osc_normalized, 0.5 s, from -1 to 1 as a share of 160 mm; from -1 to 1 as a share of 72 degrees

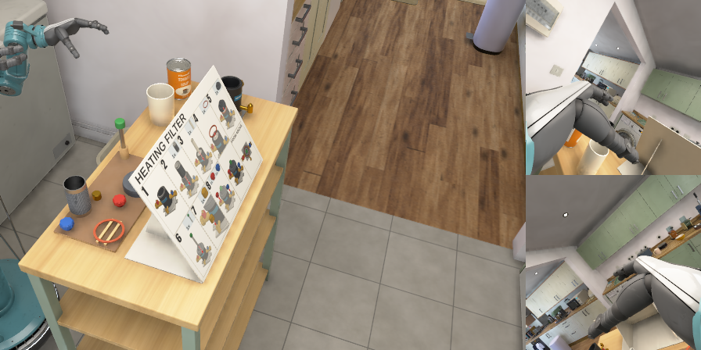R 438 -208 525, 66 75 -6, 75 -65 14, 96, tips 15 -12 123, 21 106 124, 4 106 125. L 515 188 303, 80 -58 -15, -60 -74 -30, 96, tips 15 12 123, 21 -106 124, 4 -106 125. Base. Camera 863 -1180 1126, 10 70 -70, 99 -7 8

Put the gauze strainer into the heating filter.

[0.000, 0.000, 0.000, 0.000, 0.000, 0.000, -1.00, 0.000, 0.000, 0.000, 0.000, 0.000, 0.000, 0.000, 0.000, 0.000, 0.000, 0.000, 0.000, 0.000, 0.000, 0.000, -1.00, 0.000, 0.000, 0.000, 0.000, 0.000, 0.000, 0.000, 0.000, 0.000, 0.014, 0.062, -0.032]
